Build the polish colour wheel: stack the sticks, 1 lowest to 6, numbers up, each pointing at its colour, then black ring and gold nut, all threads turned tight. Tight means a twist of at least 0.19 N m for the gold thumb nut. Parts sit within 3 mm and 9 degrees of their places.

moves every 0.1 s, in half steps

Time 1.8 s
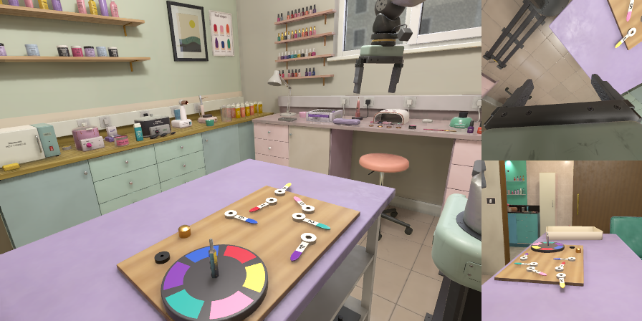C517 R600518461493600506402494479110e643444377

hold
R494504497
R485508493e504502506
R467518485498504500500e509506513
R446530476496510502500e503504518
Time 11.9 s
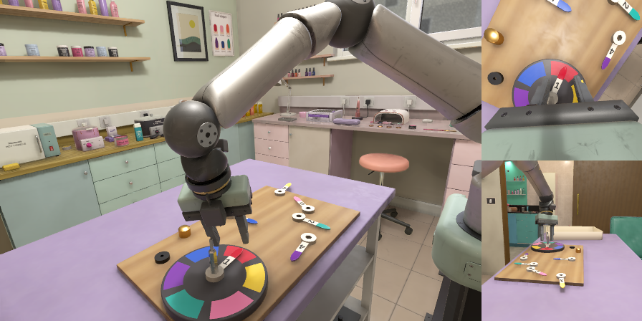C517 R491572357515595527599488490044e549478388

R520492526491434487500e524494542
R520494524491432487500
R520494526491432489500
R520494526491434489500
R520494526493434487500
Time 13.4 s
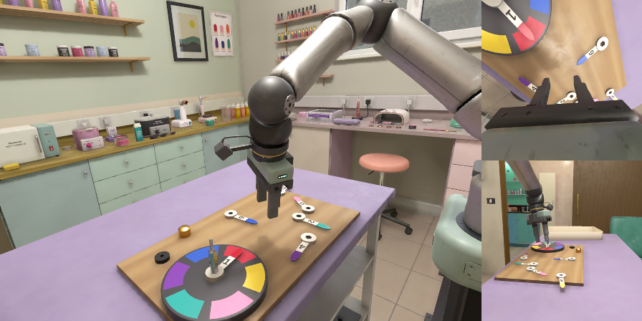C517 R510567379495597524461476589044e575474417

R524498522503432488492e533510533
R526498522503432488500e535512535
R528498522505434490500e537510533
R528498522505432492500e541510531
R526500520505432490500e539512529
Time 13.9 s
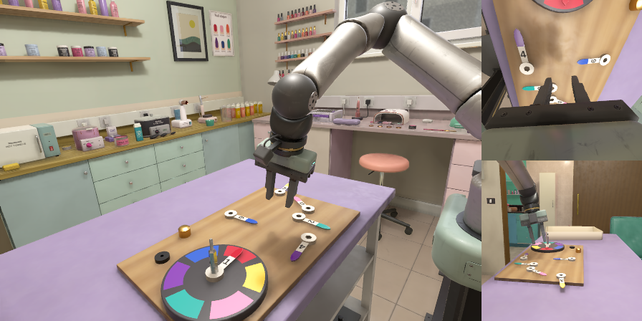C517 R517566385489597523413479545036e585477426

R528502520507432489500e538512527
R528504520509432489500e538514527
R528504520509432491500e538516525
R526506518509432491500e538516525
R528510518511432489500e536516523
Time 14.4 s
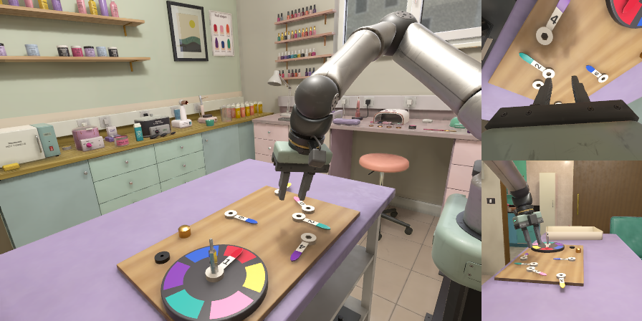C517 R524568390483596523403487481036e596481433

R526514518511434491500e536518521
R524520518511436491500e534520521
R524526518511438491500e530522520
R517538515509448493500e518524519
R509544513508464495500e503524516
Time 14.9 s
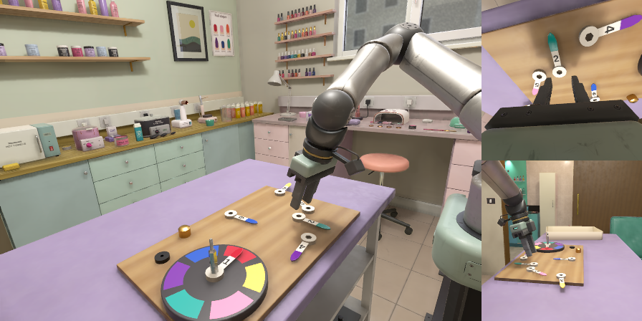C517 R530575395478595521427499432036e604486439

R501538510506480498500e495520510
R497526506
R498512502
R500504502
hold
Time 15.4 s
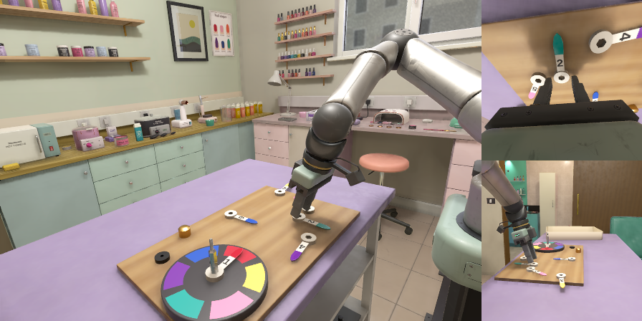C517 R530580396477595522431500428036e603490441

R500500500
hold
R498506502
R498512504
R496516504
R496514504
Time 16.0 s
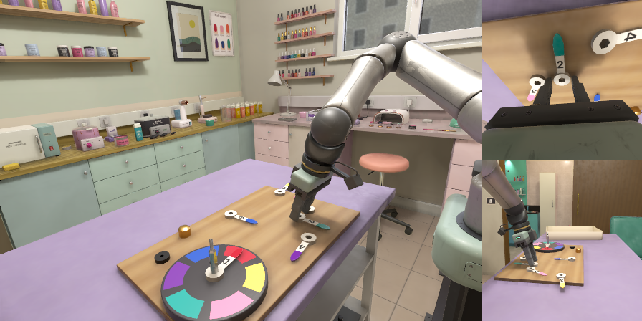C517 R529583397478595522431500428036e602491441

R498510502
R500506500
hold
hold
R500500500500500500487
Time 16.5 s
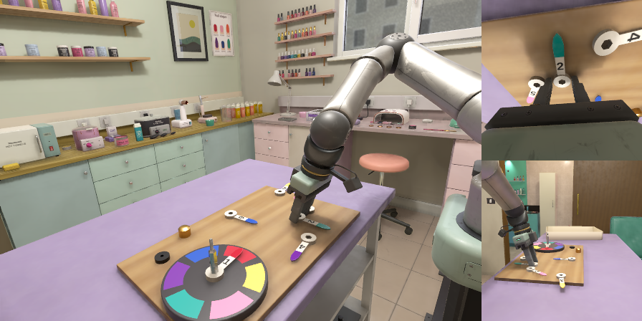C517 R529584397478595522431500428036e602492442

hold
hold
R500500502500500500491
R500500502500500500490
hold
hold
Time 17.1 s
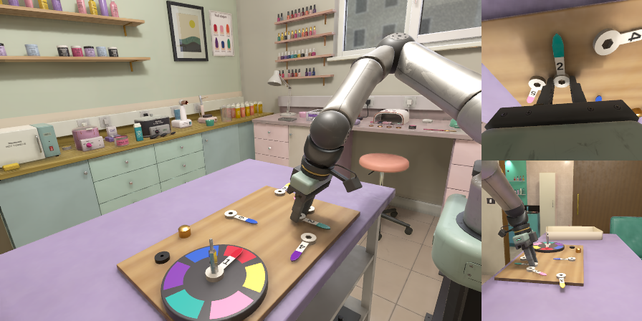C517 R529584397478595522431500428028e602492442

R498488498
R496472496500502500500
R487456485500506500500
R471446468500516500500e466474479
R454446450500536500500
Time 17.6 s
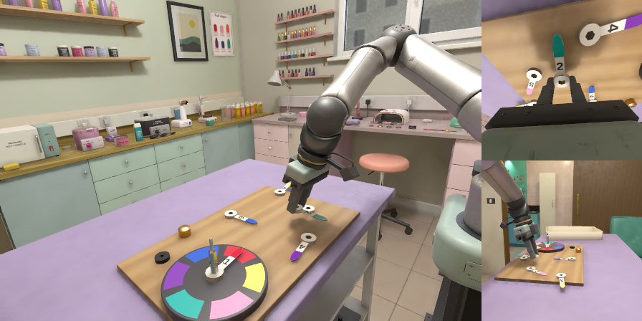C517 R526575393479595523426500432028e599487438

R441454437500556500500
R436464431500566500500
R434472429500568500500e388486427
R434476429500566500500e396498426
R434478427500566500500e403504422
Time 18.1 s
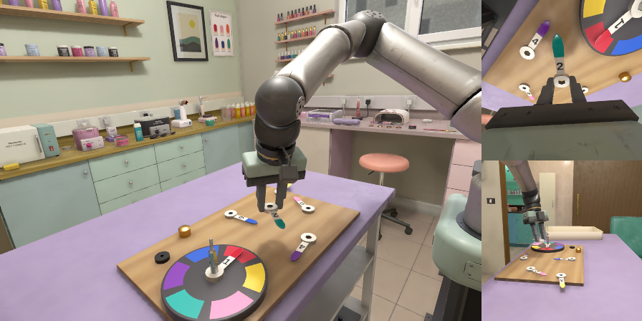C517 R509566375496595531401500485028e570481420

R436478427500568502500e413508421
R436478427500568502500
R436478429500564500500
R436482433500560500500
R445490440500544502500
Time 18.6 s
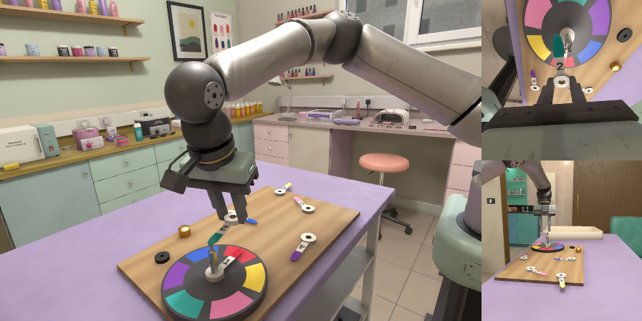C517 R491560355515595528411500546028e548485398

R456494452500528502500
R471502468
R485510485500504500500
R494508497
hold
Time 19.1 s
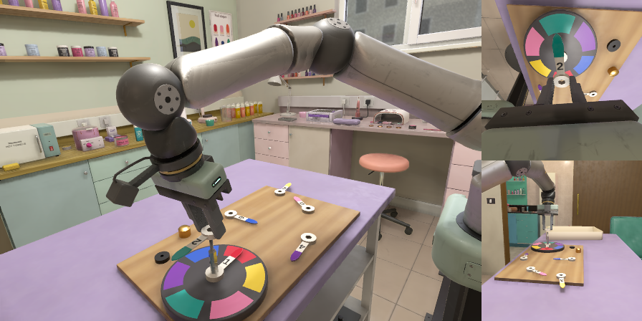C517 R484560347518595526418500558028e542489389

hold
hold
R500502498
R500504498500498500500
R500512498
R500520500
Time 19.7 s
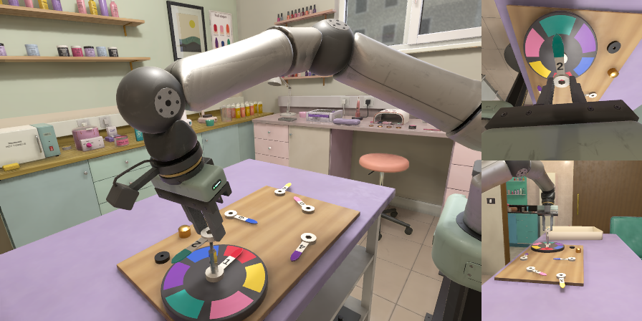C517 R484562347518595526418500557028e541490389

R498528500
R498530500
R500528498
R502526500
R500532500
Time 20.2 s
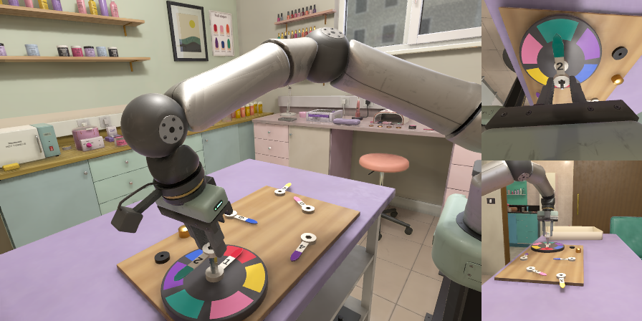C517 R484569347518595526418500557028e539493390

R500538500498500500500
R500538500
R500532500
R500522500
R500510500
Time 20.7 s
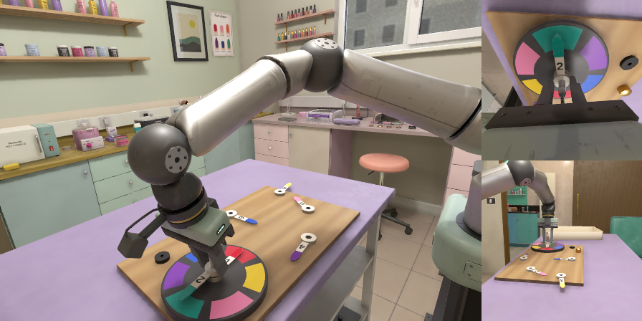C517 R483578347518595526418500557028e538498390

hold
hold
R500500500500500500516
hold
hold
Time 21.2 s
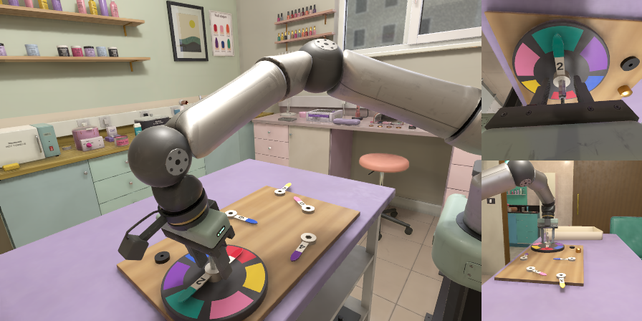C517 R483578347518595526418500557044e538498390

hold
hold
Re503480486
Re507458469
Re511452459
R500500500e512454457
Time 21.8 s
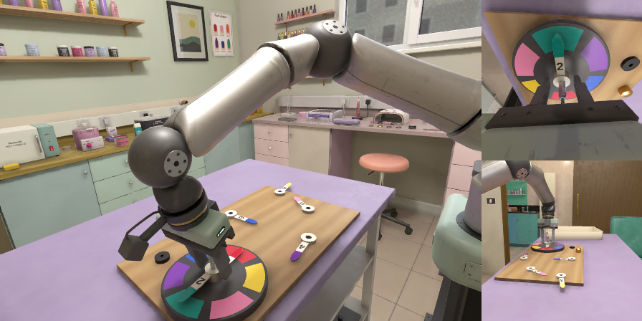C517 R483579347518595526418500557044e539491385

Re512458455
Re510462455
Re510466455
R500492502e511474469
R502482506e511482489
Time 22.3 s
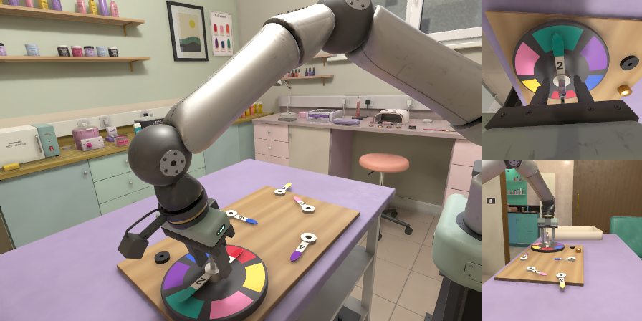C517 R484577347518595526418500557044e542481374

R512478527e519476514
R524478550496500502500e533466535
R532482574490500505500e551456556
R539488587485498509500e564454569
R544496595481498512500e575456576
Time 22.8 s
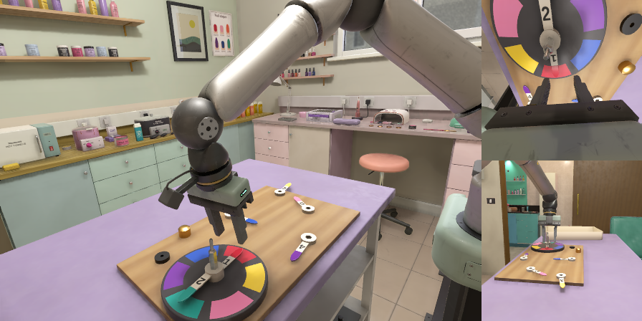C517 R492573365512598518417500556044e553471385

R546500596481498512500e578464574
R544500597479498512500e580470570
R544500597479498514500
R544502597479500514500
R544502595479498512500
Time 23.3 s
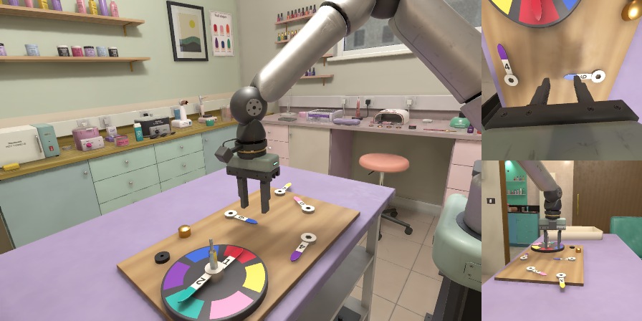C517 R504573392500600498416501555044e576464404

R544504597479498512500
R544504597479498514500e582512567
R544502599479500514500
R544504597481500514500
R542508595483498511500
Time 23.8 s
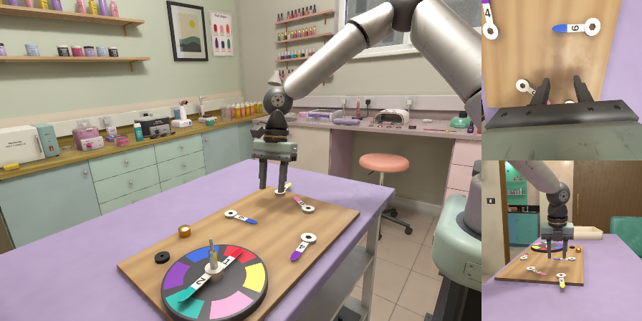C517 R516574418487597479415500553044e598468424

R540510589483498511500e567540555
R534514575487498509500e541524531
R527520560494500504500e513508509
R515524535e498508504
R505522512500500500500e497512508
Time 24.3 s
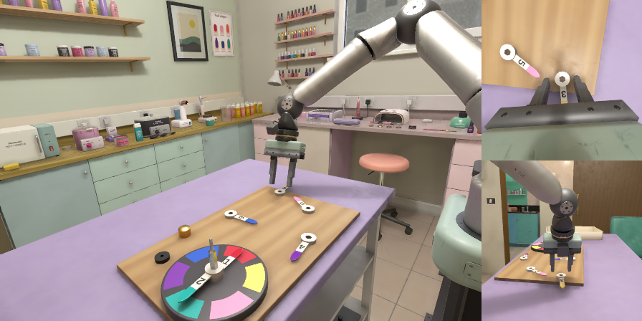C517 R523579434482594471415500553044e608475432

R500514500e499510508
hold
hold
R498506498
R498512496
